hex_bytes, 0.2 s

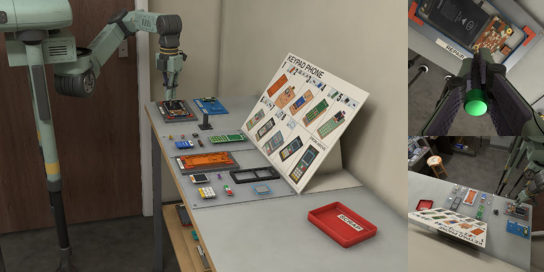R -110 488 1399, 0 100 0, 79 0 -62, 6. Base. Camera 1420, 1 42 91, 100 -3 0

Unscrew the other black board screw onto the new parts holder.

80B8197FF7F07FC27DFF3800800800
